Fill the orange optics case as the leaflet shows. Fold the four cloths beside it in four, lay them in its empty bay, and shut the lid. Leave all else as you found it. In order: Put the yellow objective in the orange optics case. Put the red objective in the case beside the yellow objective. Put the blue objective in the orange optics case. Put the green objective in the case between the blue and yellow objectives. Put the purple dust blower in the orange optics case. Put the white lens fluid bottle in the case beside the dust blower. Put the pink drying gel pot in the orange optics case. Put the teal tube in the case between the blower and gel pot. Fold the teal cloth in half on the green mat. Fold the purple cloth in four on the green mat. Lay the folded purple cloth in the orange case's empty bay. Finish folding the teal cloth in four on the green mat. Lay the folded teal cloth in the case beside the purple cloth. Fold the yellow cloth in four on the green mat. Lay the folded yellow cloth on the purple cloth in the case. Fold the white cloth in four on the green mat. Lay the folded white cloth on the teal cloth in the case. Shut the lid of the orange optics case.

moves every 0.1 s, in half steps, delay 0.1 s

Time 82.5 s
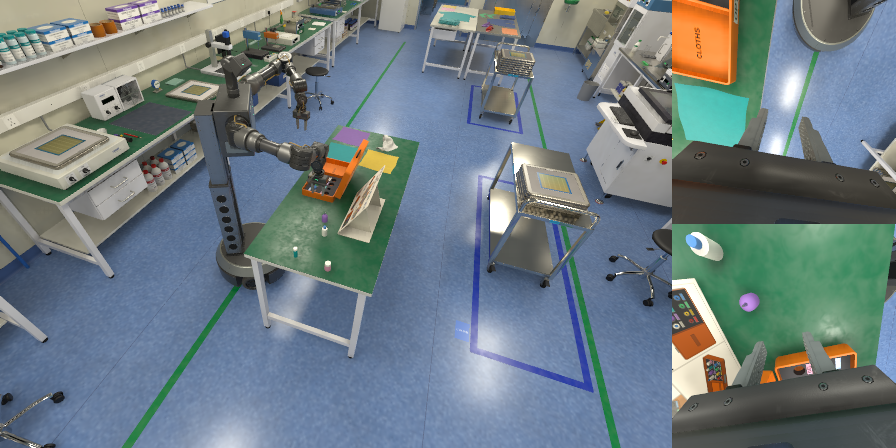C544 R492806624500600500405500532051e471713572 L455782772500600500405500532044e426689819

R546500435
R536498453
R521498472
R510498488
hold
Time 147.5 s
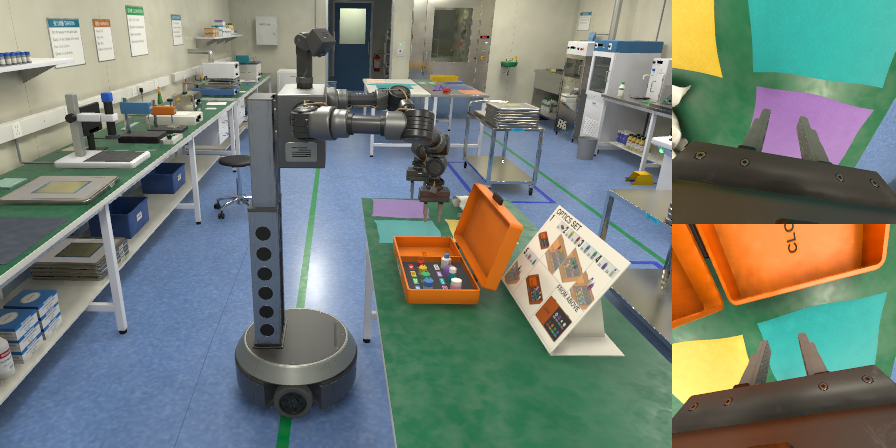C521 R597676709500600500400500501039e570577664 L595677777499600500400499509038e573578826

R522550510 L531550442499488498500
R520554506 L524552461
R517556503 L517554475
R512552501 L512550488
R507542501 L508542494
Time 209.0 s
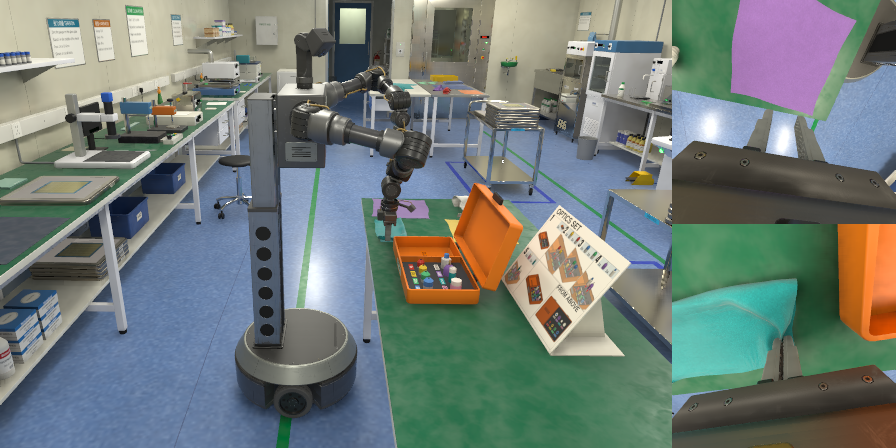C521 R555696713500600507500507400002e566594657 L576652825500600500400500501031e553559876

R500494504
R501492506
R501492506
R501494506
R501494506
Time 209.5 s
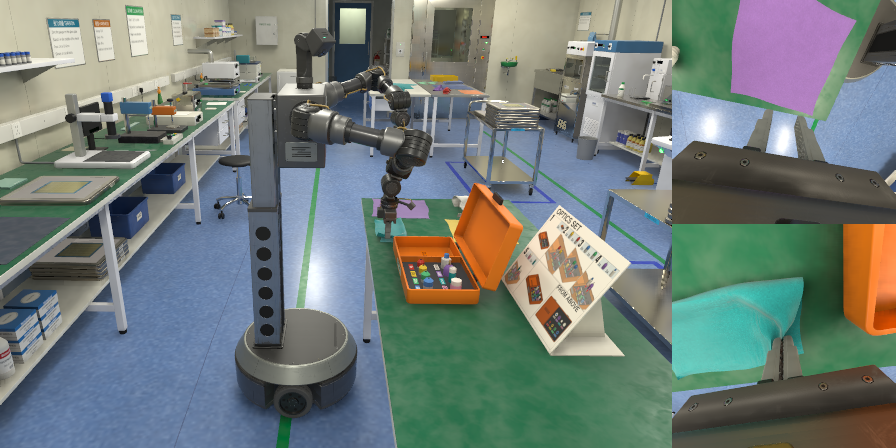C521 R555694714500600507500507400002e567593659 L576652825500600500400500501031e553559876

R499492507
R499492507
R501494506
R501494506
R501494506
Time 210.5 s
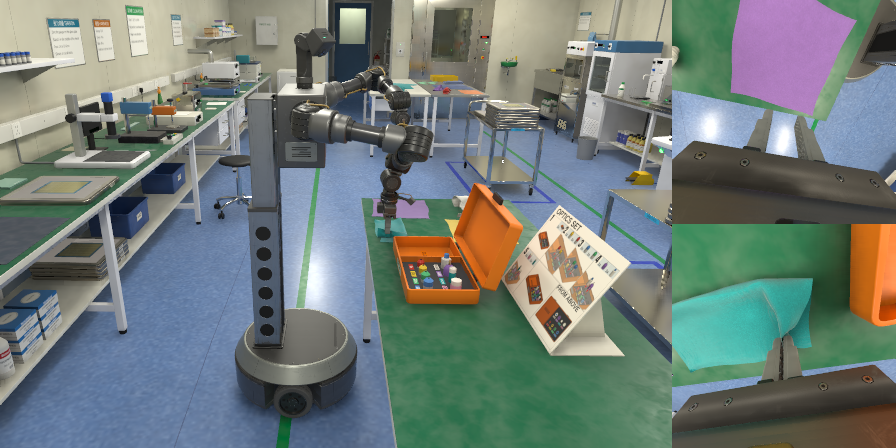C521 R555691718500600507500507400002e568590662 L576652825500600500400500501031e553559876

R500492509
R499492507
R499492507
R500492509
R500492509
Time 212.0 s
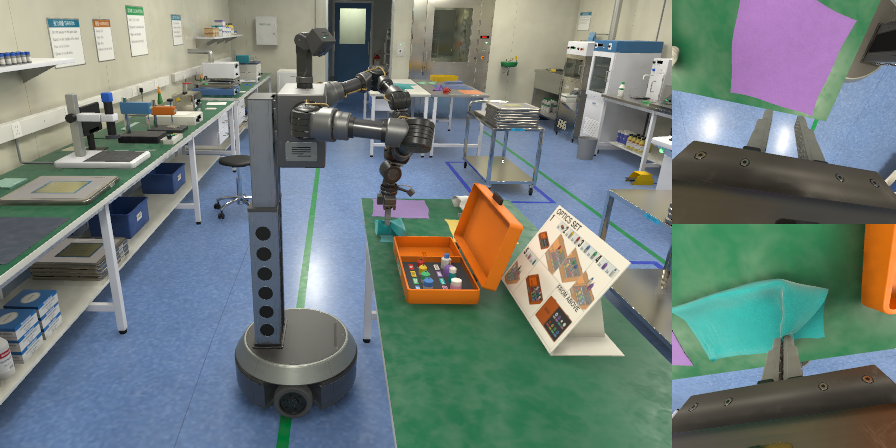C521 R555684724500600507500507400002e571585669 L576652825500600500400500501031e553559876

R500492509
R502492508
R501492506
R500494504
hold
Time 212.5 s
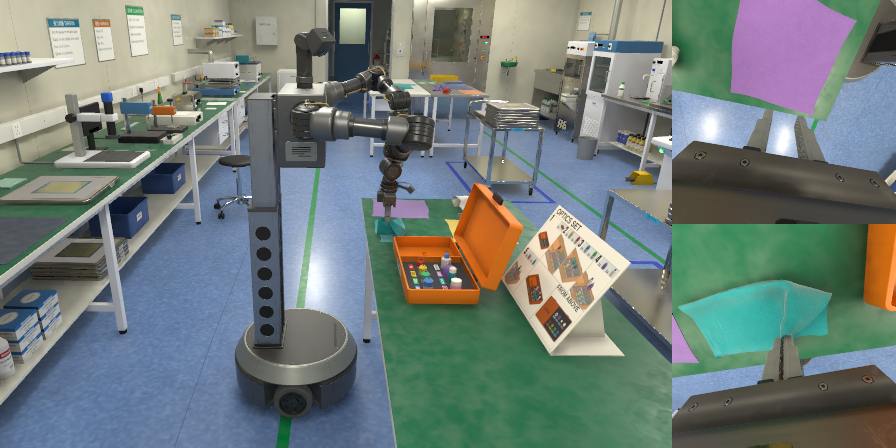C521 R556682726500600507500507400002e571583671 L576652825500600500400500501031e553559876

hold
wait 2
R499502498
R498504496
R499506494
R500506491
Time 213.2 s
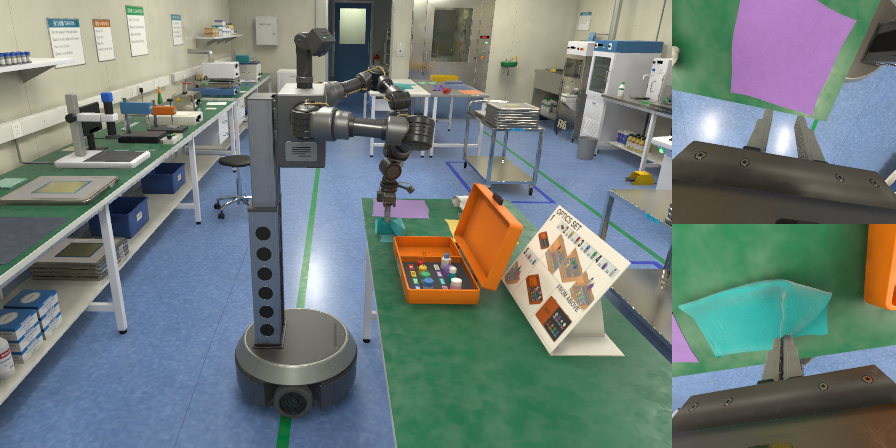C521 R555682726500600507500507400002e571583671 L576652825500600500400500501031e553559876

R500506491
R500508491
R500508491
R500508491
R498506492
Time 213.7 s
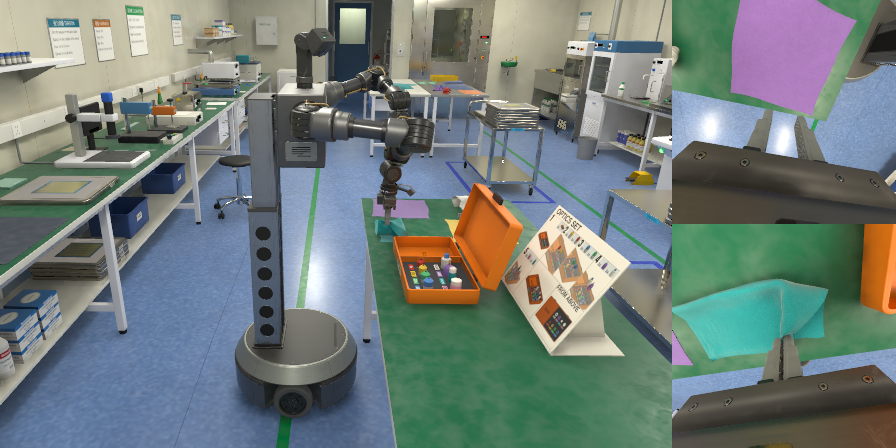C521 R556684724500600507500507400002e571585668 L576652825500600500400500501031e553559876

R498506492
R498508492
R500508491
R500506491
R500506491
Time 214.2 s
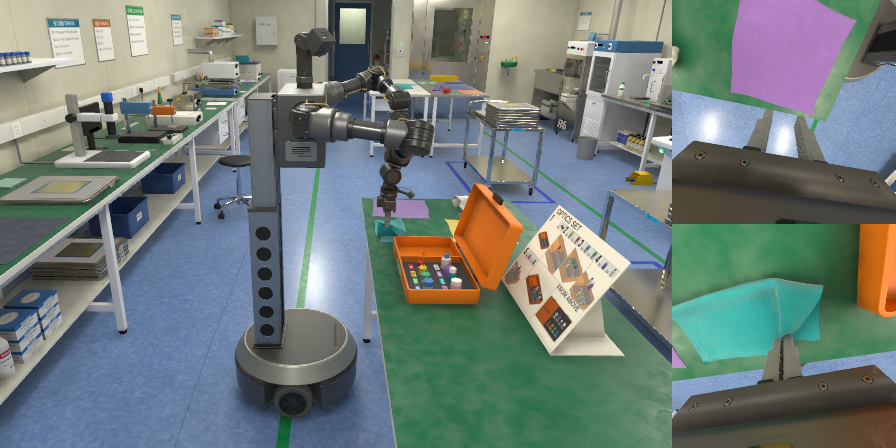C521 R555686722500600507500507400002e570587666 L576652825500600500400500501031e553559876

R500508491
R500508491
R499506494
R498506492
R498508492
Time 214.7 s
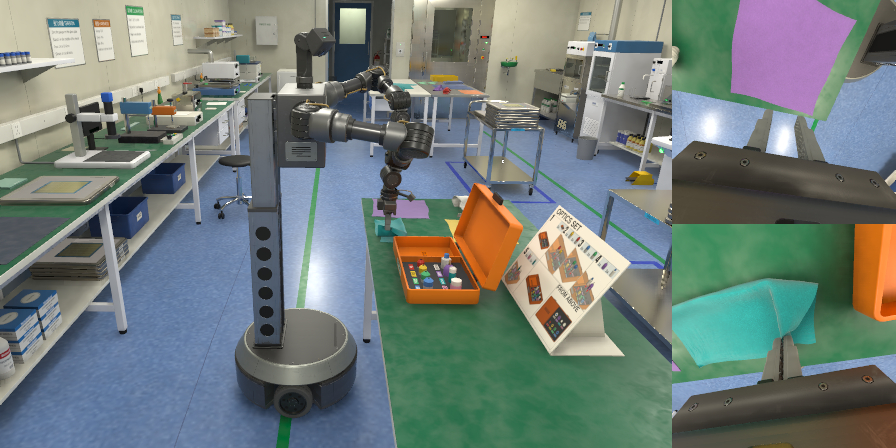C521 R555688720500600507500507400002e569588664 L576652825500600500400500501031e553559876

R500508491
R500508491
R498506492
R498506492
R499506494
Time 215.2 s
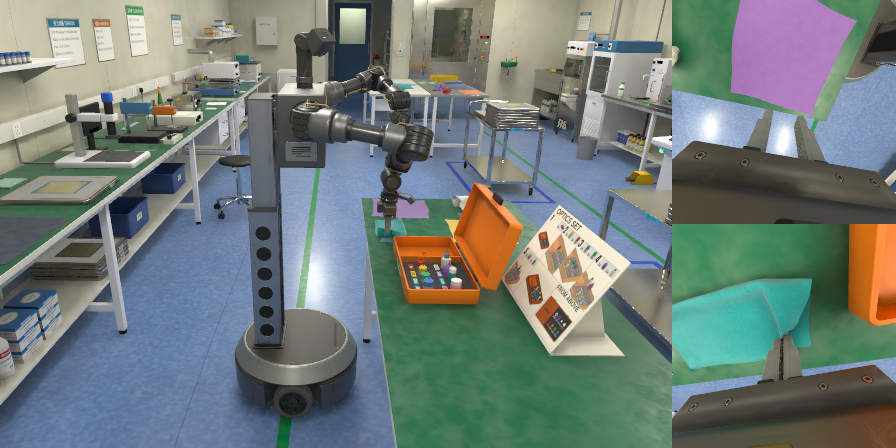C521 R555690717500600507500507400002e568590662 L576652825500600500400500501031e553559876

R501506493
R501504493
R499504494
R499506494
R498506492
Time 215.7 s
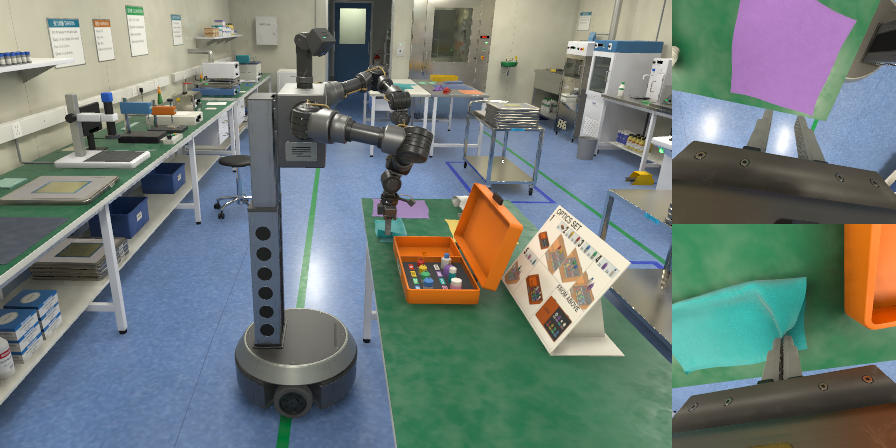C521 R555692716500600507500507400002e568591660 L576652825500600500400500501031e553559876

R499506494
R499506494
R501506493
R501506493
R499506494
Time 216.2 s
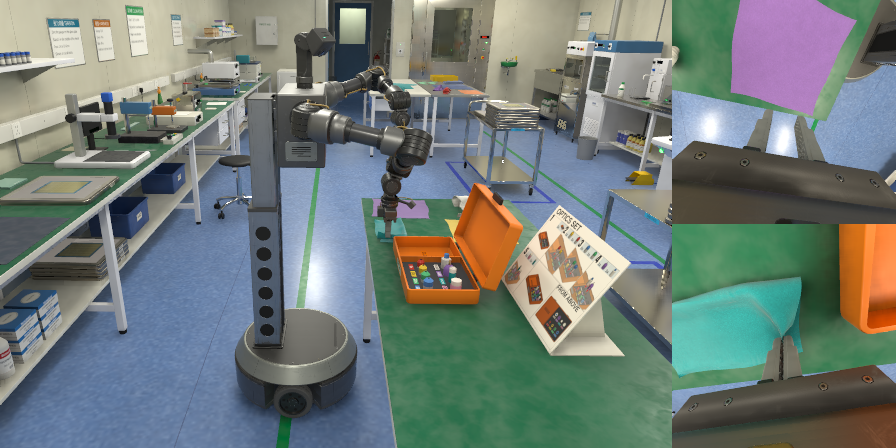C521 R555693714500600507500507400002e567592658 L576652825500600500400500501031e553559876

R498504492
R499504494
R501506493
R501506493
R499506494
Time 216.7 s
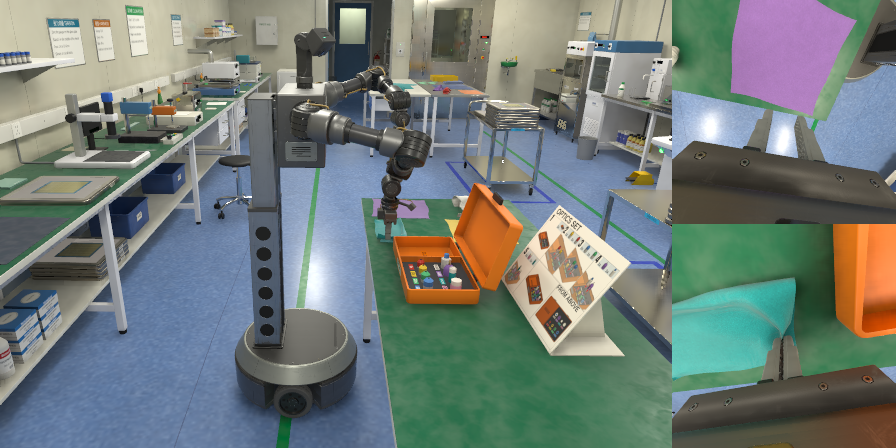C521 R555695712500600507500507400002e566593656 L576652825500600500400500501031e553559876

hold
R498502496
hold
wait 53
R500498500500500500504
R501498502
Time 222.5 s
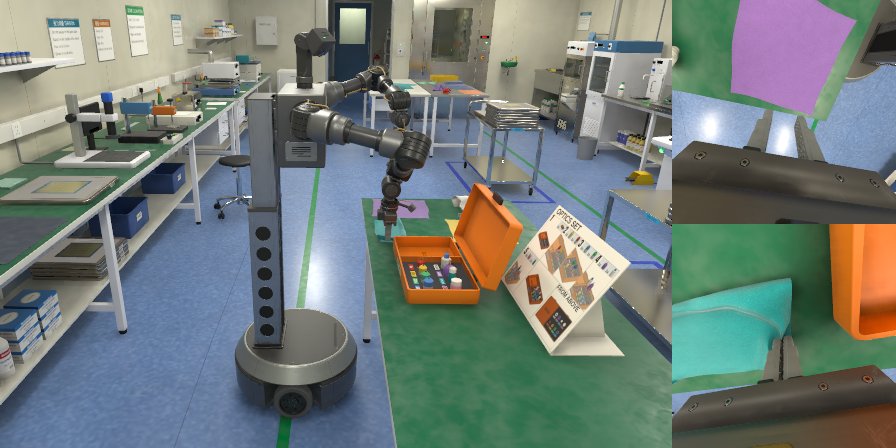C521 R555696711500600507500507400002e565594655 L576652825500600500400500501031e553559876

R501498502500500500506e504492509
Re503494507
R499498503500500500503
R499496503
R501496502500500500503
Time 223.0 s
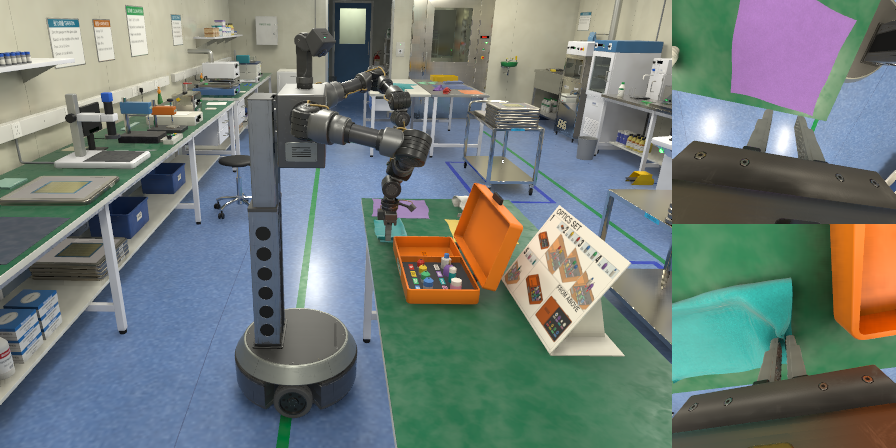C521 R555695711500600507500507400009e566593656 L576652825500600500400500501031e553559876

R501498502
R499498503500500500503
R499498503
R501498502500500500503
R501498502
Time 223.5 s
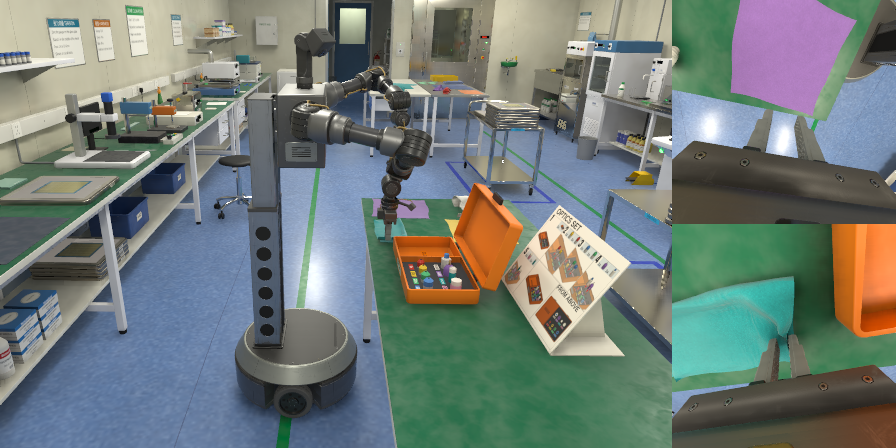C521 R555694712500600507500507400015e566592656 L576652825500600500400500501031e553559876

hold
R499498503
R499498503500500500505
hold
R500496500
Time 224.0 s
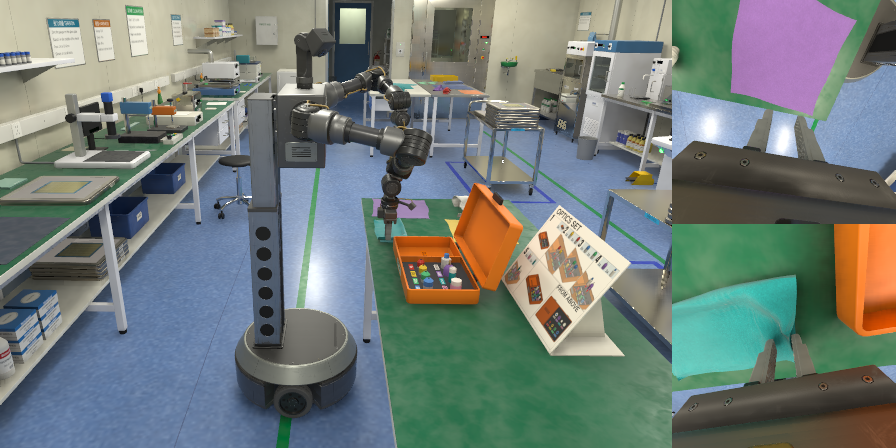C521 R555694712499600507500507400023e566592657 L576652825500600500400500501031e553559876

hold
R500498500500500500504
R498498501
hold
R501496502
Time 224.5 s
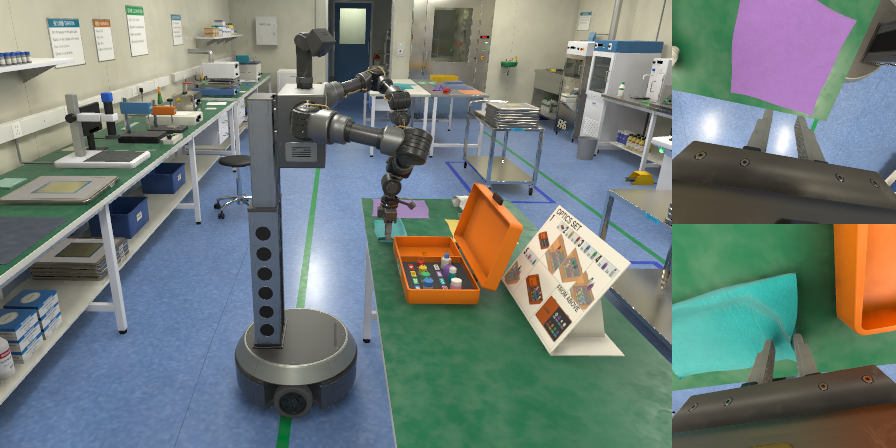C521 R555693713499600507500507400027e567591657 L576652825500600500400500501031e553559876

R501496502499500498503
hold
R498492501498506501500
R500478504496514500500
R501468511492522502500
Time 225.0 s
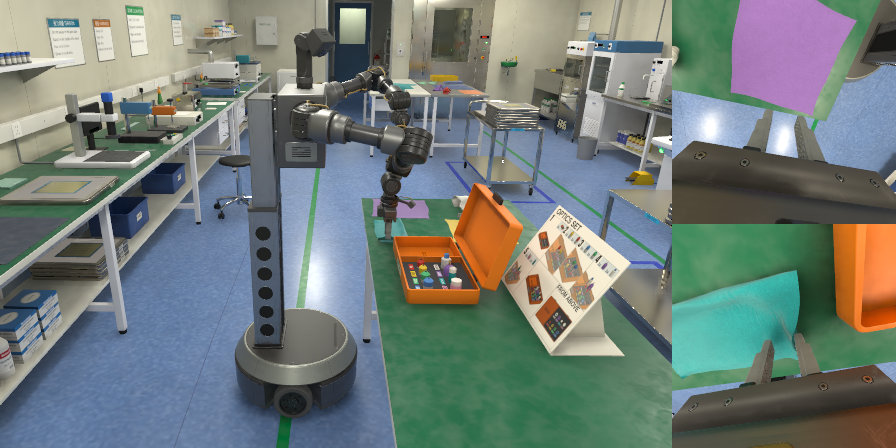C521 R555692713500600506498506400030e567591658 L576652825500600500400500501031e553559876

R499464516490528502500 L499502498
R497468521492532502500 L499506494500504500500
R496478520496534500500 L499510489500506500500
R497488517500534500500 L500514485500508500500
R498492514500534500500 L501514482500508500500
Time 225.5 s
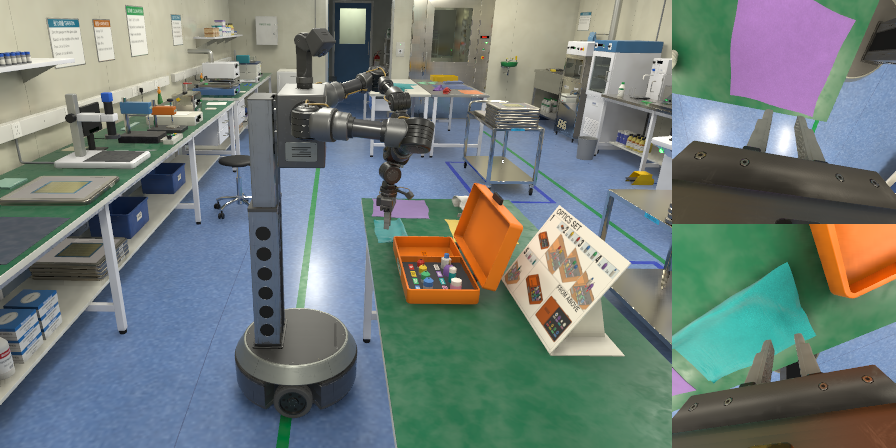C521 R555684717500600500472500404030e570585667 L575654824500600500400500503031e554559875

R497492517500534500500 L499514483500508500500
R497492521500534500500e505492526 L500514485500508500500
R497494521500536500500 L500514487500508500500
R497494521500534500500 L500514487500508500500
R497494521500534500500 L499514483500508500500
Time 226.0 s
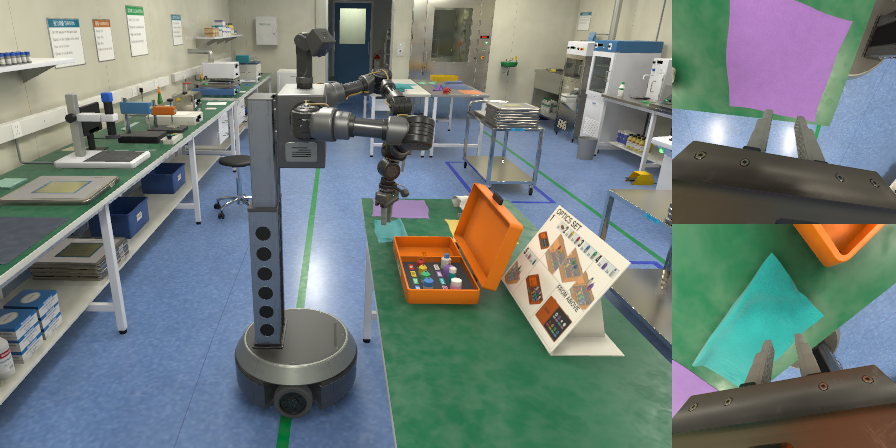C521 R554682722500600500443500418030e572583672 L576657820500600500401500511031e557562871

R497494521500534500500 L499514483500508500500
R495494522500534500500 L500514485500508500500
R495494522500534500500 L500514485500510500500
R495492522500534500500 L500514485500510500500
R497492521500534500500 L500514485500508500500
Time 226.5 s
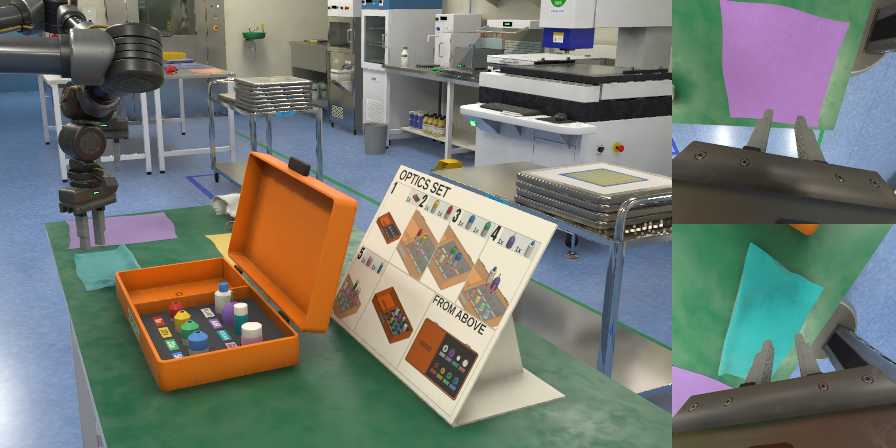C516 R375619614500600500453500412030e414522577 L358599704500600500403500476031e322503744

R488494518500534500500 L506514484500508498500
R488494518500534500500 L506514484500508498500
R486494518500534500500e492492524 L506514486500508500500
R486492518500534500500 L506514486500508500500
R486492518500534500500 L506514486500508500500
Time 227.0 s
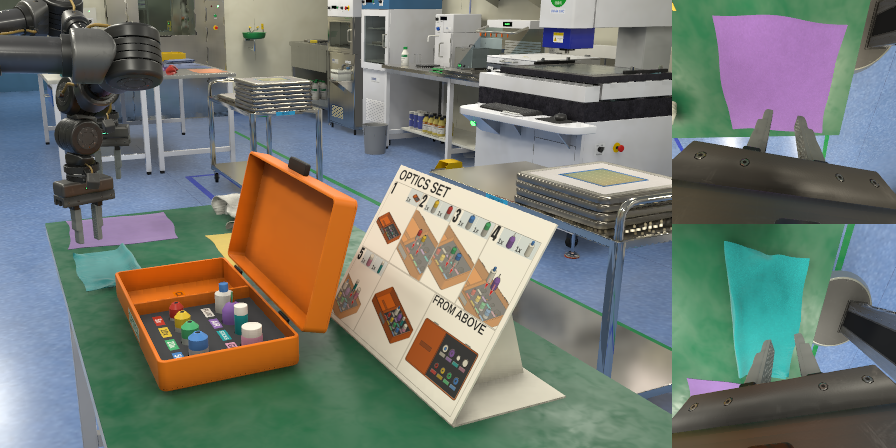C516 R371617619500600500427500431030e412521583 L360603700500600500401500483031e326505741

R488494518500534500500 L506514486500508500500
R488494518500534500500 L506514486500508500500
R488494518500534500500 L506514484500508500500
R486494518500534500500 L506514486500508500500
R486494518500534500500e490492522 L506514486500508500500
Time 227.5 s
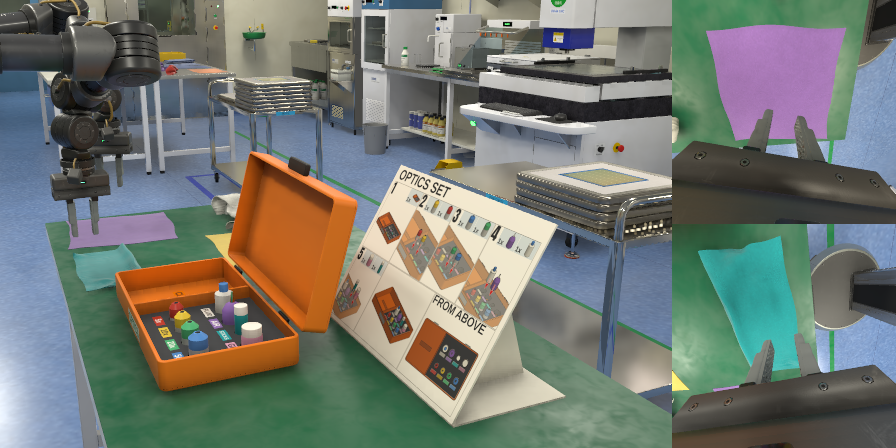C516 R368615624500600500410500457030e409520589 L362607696500600500400500491031e330508738

R488492518500534500500e488478528 L506514486500508500500
R488492518500534500500e488472526 L506514484500510500500
R488494518500534500500 L506514486500508500500
R488494516500530500500 L508512488500508498500
R490496512500524500500 L504512488500506500500
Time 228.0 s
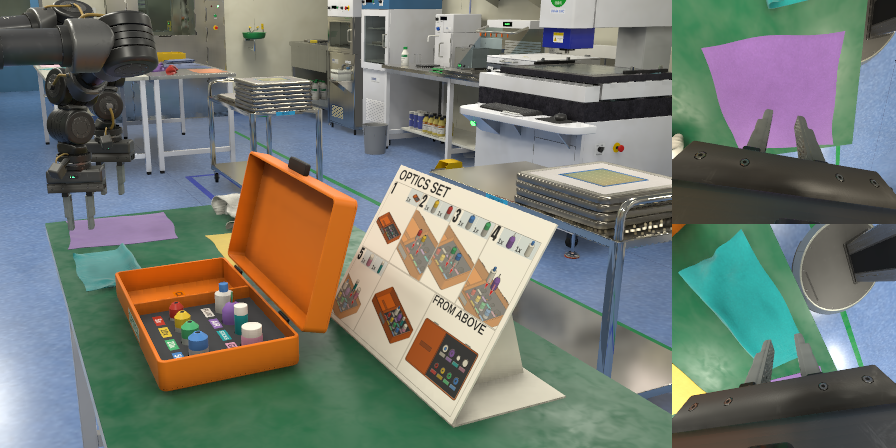C516 R365613629500600500401500488030e406516595 L363611692500600500400500499031e334511735

R492496508500516500500 L502508492500504500500
R496498506500510500500 L502504496
hold
hold
hold
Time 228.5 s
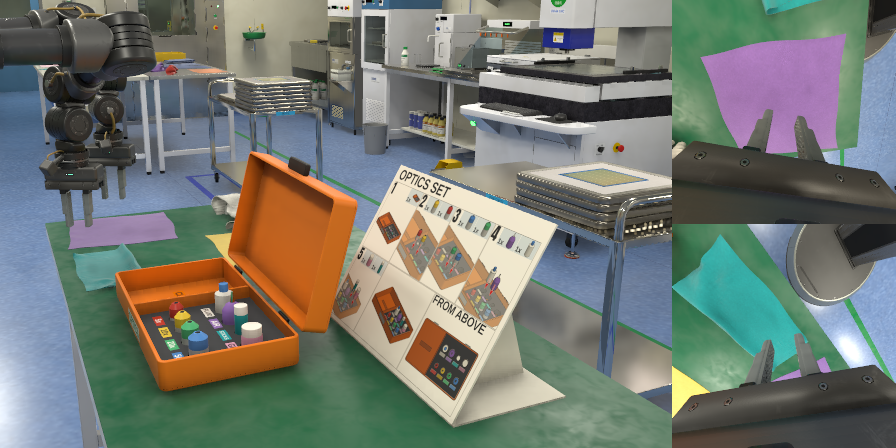C516 R363613631500600499400500502030e405517597 L364613691500600500400500502031e336513734

B500500504
B500500516
B500500533
L496500504 B500500548
B500500559
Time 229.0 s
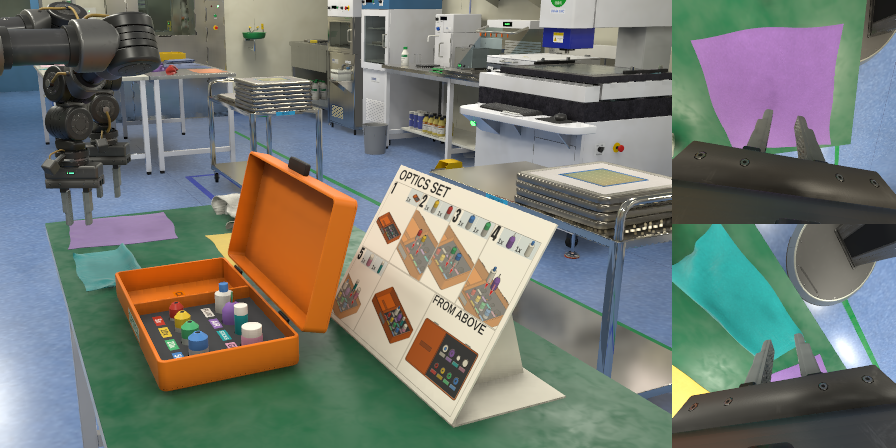C516 R361613636500600500400500495030e405517603 L358613696500600500400500495031e329513736

B500500566
R498498502 L498498500 B500500568
B500500564
B500500555
B500500544
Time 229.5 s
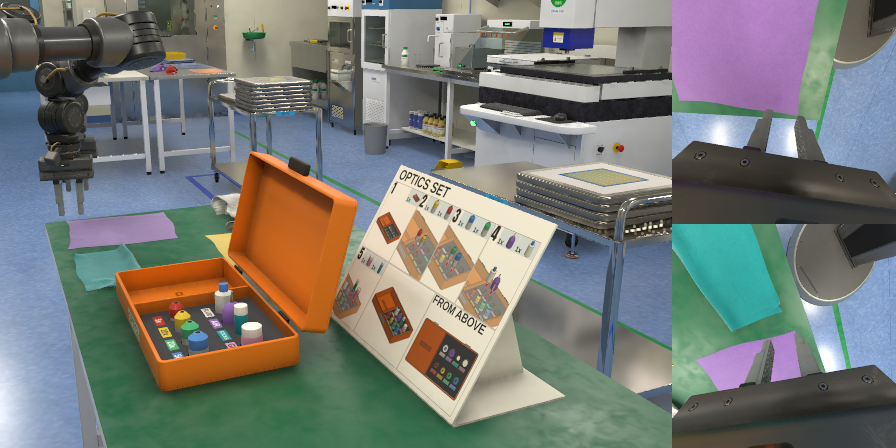C516 R350613655500600500404500472030e401517633 L333613712500600500404500472031e295512745

R502500498 L502500498 B500500528
L504500498
R504500496
hold
L502500498
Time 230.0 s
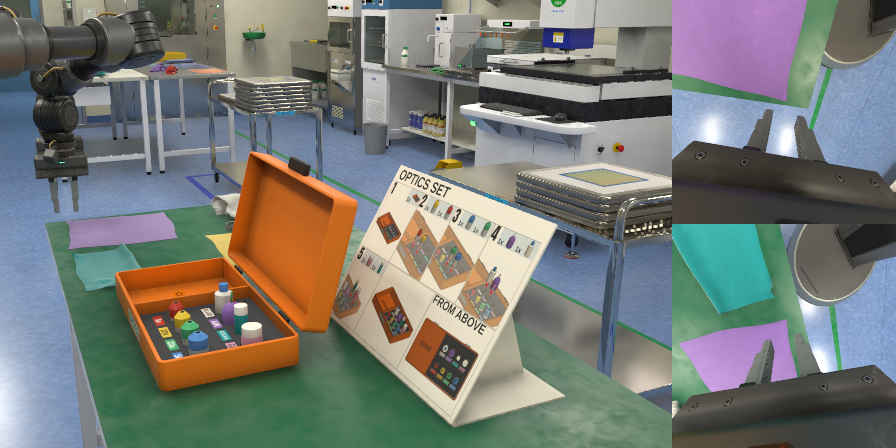C516 R346613660500600500406500465030e397517643 L326613715500600500406500465031e283513745

hold
hold
hold
hold
R500508500 L500508500
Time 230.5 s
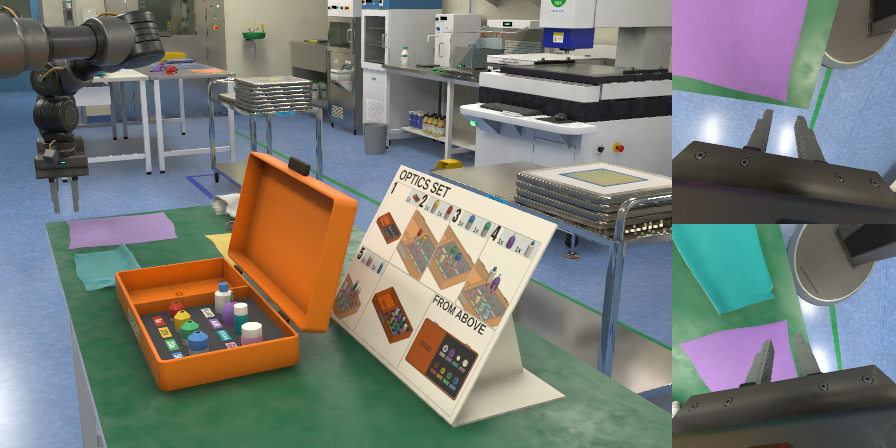C516 R346613660500600500406500465030e398517643 L326613715500600500406500465031e283513745

R500518500 L500518500
R500534500 L500534500
R502548502 L500546500
R502558502 L500558500
R500560502 L500560500
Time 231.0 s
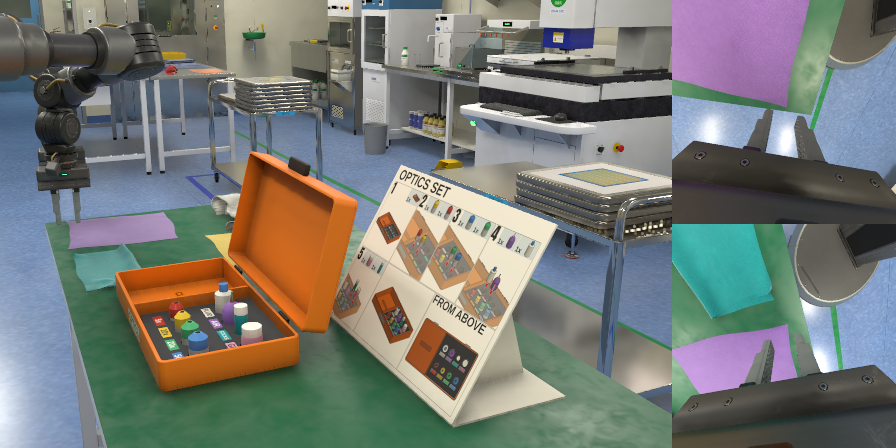C516 R347621660500600499406500465030e397523643 L326621715500600500406500465031e284518745

R500552500 L500550500
R500540500502498500500 L500538500
R500526500 L500526502
R500520500 L498520500
R500516500 L500516498500498500500
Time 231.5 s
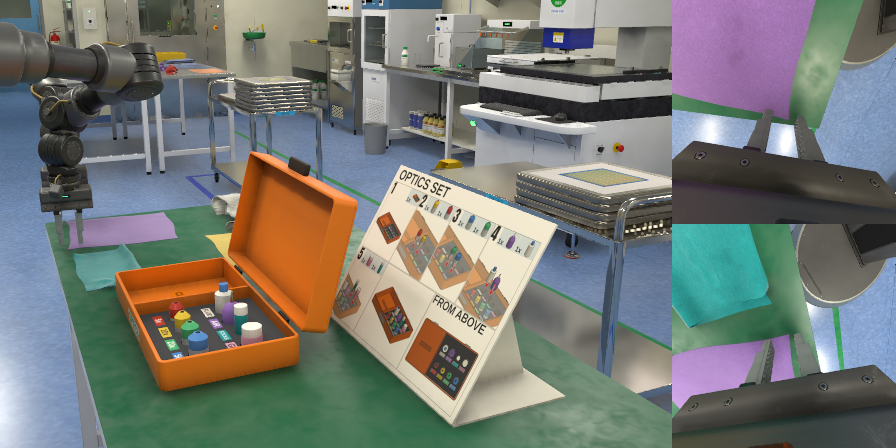C516 R347632660500600500407500464030e397533642 L326632716500600500406500465031e285527744

R500514500 L500514500
R500510500 L500510500
R500506498 L500506500
hold
hold
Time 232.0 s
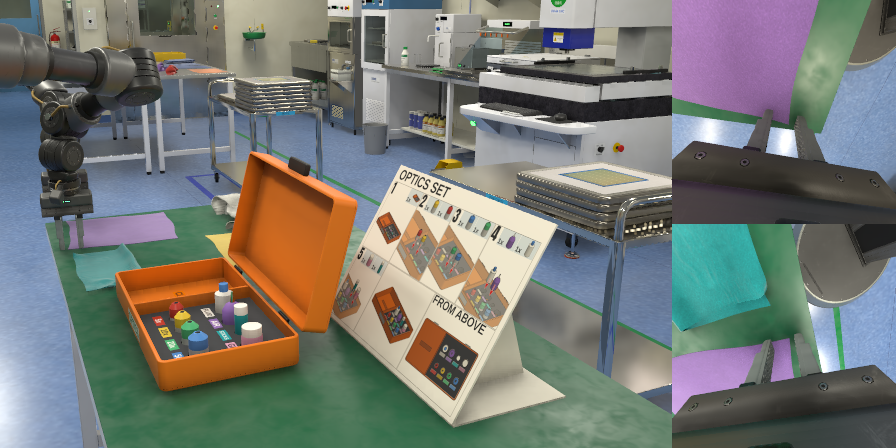C516 R347635660500600500407501465030e396536642 L326635715500600500407500464031e285529743

R500504500500500502496 L500502500500500500494
R502504500498500502491 L502502500500500500489
hold
R500504498500500500495 L502502500500500500496
hold
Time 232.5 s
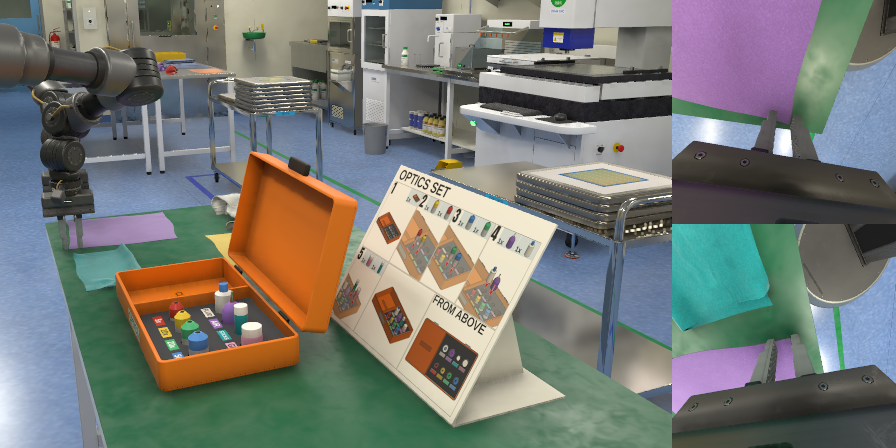C516 R347635660500600500406500465017e397535642 L326635716500600500407500464017e285529743

R502504500500500502495 L502502500500500500495
R502504500498500502500e498496502
R504504500498500500495 L504502502500502500496
R506504502
R508504502500500500495 L506502502500500500495
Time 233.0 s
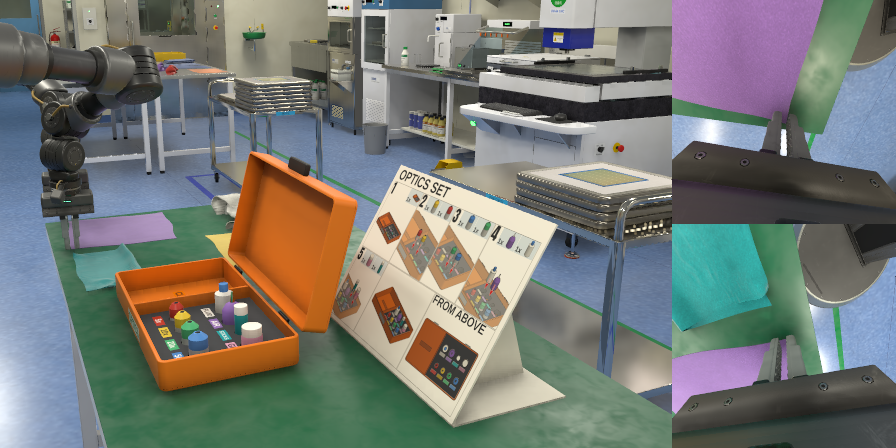C516 R347635660500600500407500464009e396535642 L326635716500600500406500465008e286530743

R508504502500502500495 L506502502
L504502502
R504504500
hold
hold
hold
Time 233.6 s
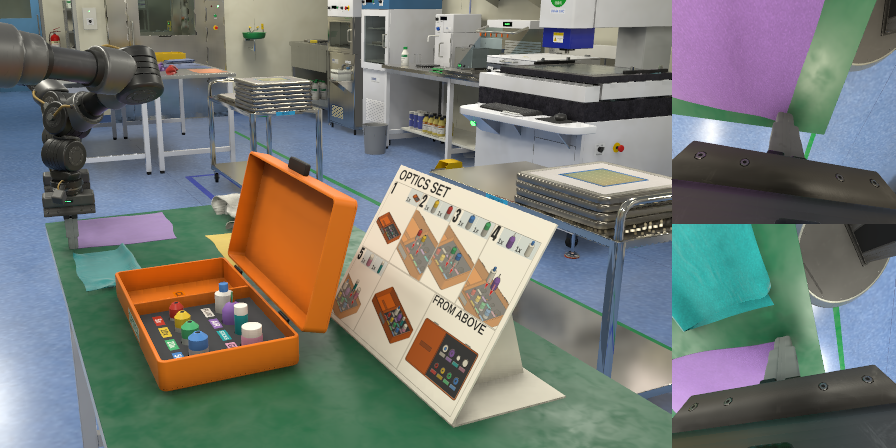C516 R348635660500600500406500465000e397535642 L327635716500600500406500465000e286530743

hold
R504500500 L502500502
R506498502500500500507 L502498502500500500507
R506494502 L504492500
R504488502500500500522 L504488500500500500522
R506490502 L508490500
R510494504500500500526 L510494502500500500526
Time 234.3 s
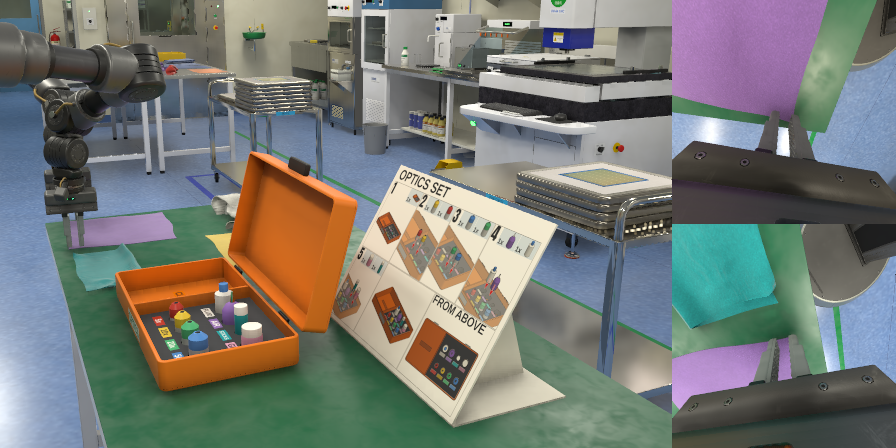C516 R349634661500600500406500465015e398533641 L328634716500600500406500465014e286528743

R512498506 L514498502
R512500506500500500514 L514500502500500500514
R510504504 L512502502
R506506504 L508506502
R502508502 L504508500
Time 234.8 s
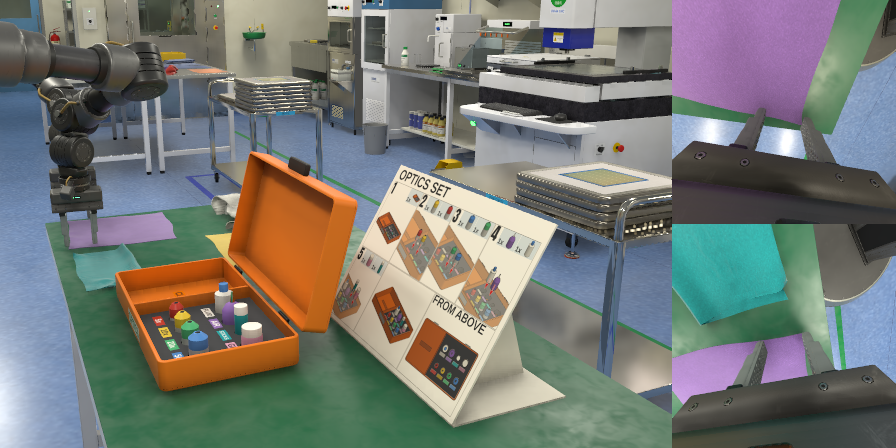C516 R352633662500600500406500465050e399533640 L331633717500600500406500465050e288528742

R500510500 L500510500
R500508500 L500508500
R500504500 L500506500
R500504500
hold
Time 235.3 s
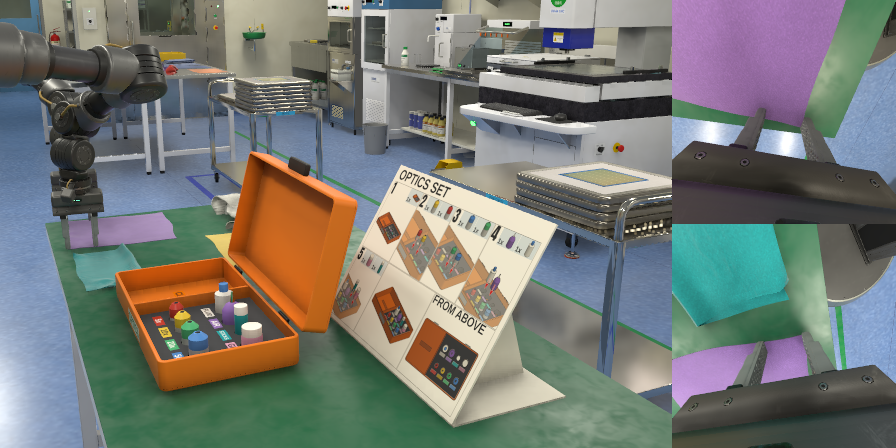C516 R352635663500600500406500465050e399534640 L331635717500600500406500465050e289530742

hold
R500502500500500500496 L500502500500500500496
hold
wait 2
R500502500500500500496 L500502500500500500496
hold
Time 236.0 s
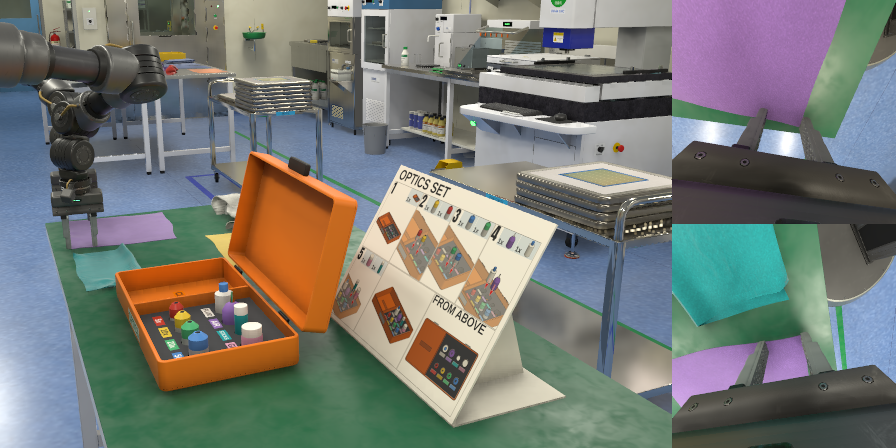C516 R352635663500600500406500465046e399534640 L332635717500600500406500465046e289530742

R500502500500500500497 L500502500500500500497
hold
R500502500500500500497 L500502500500500500497
hold
hold
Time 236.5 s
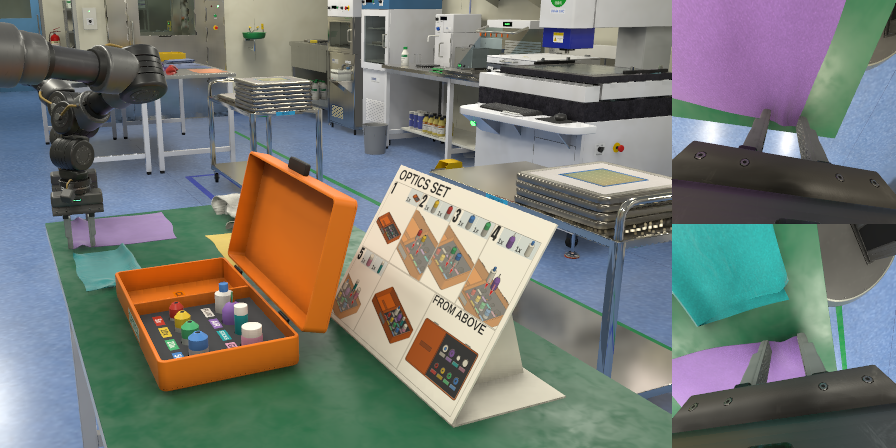C516 R352635663500600501406500465037e399534640 L332635717500600500406500465037e289530742

hold
R500502500500500500496 L500502500500500500497
hold
L498502500500500500497
hold
R500502500498500500496 L500502500500500502497
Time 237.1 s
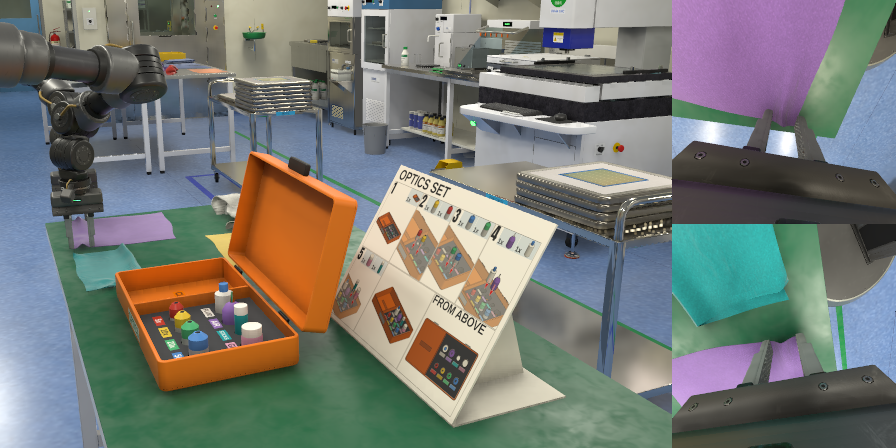C516 R352635662500600501406500465034e399534640 L332635717500600500406501465031e289530742

hold
hold
hold
R500504500500500500496 L500502500500500500497
hold
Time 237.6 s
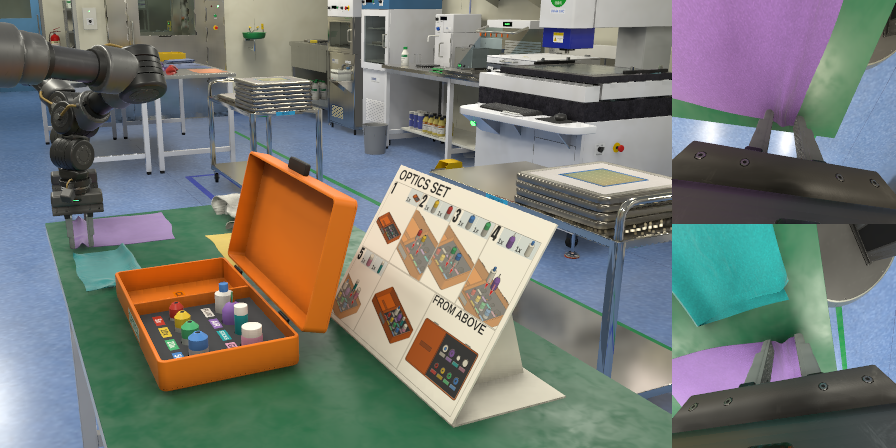C516 R352635662500600500406500465030e399534640 L332635717500600500406500465028e289530742

hold
R500502500500500500497
R500502500500500500495 L498502500500500500496
hold
hold
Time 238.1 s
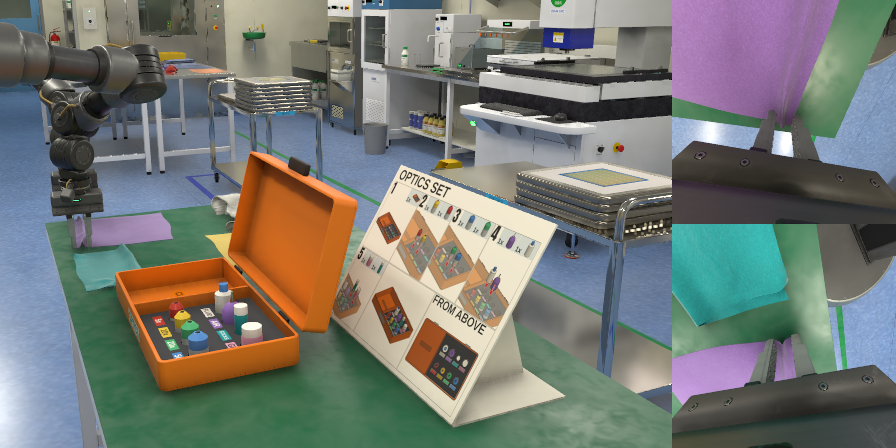C516 R352635663500600500406500465022e399534640 L332635717500600500406500465022e289530742

hold
R500502500500500500496 L500502500500500500496
hold
L500502500498500500497
hold
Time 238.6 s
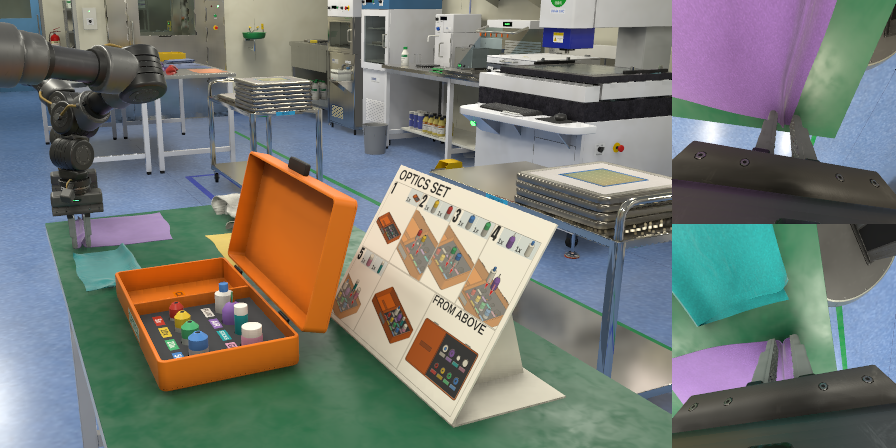C516 R352635663500600500406500465018e399534640 L332635717500600500406500465016e289530742

R500504500500500502495 L500502500500500500497
hold
R500502500500500500500
hold
R500504500500500500496 L498502500500500500497
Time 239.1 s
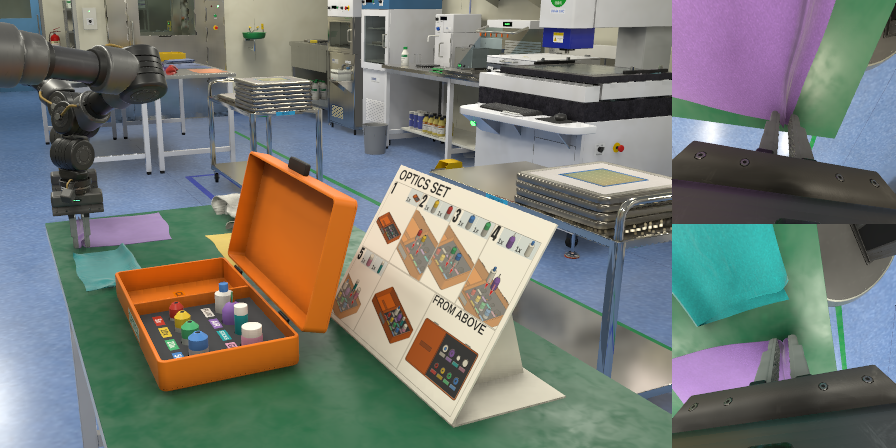C516 R352635663500600500406500465014e399534640 L332635717500600500406500465013e289530742

L498502500500500500497
L500502500500500502497
hold
R500502500498500500497
R500502500498500500505
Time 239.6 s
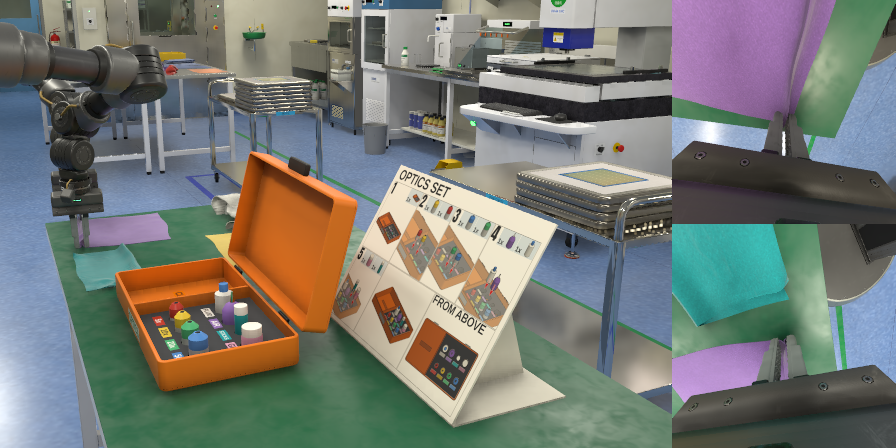C516 R352635663500600501406500465010e399534640 L332635717500600500406500465006e289530742

R500502500500500500500
hold
R500504500500500500495 L498502500500500500495
hold
hold
hold
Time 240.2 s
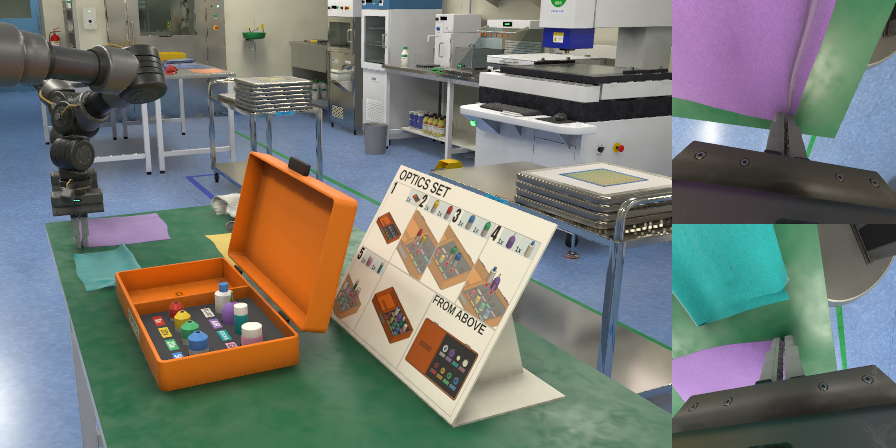C516 R352635663500600500406500465003e399534640 L332635717500600500407500465002e289530742

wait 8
R498500500 L498500500
R496498500 L496498500
R494494502 L492492502
R492490506 L490488504
R488492510500498500500 L484492508500498500500
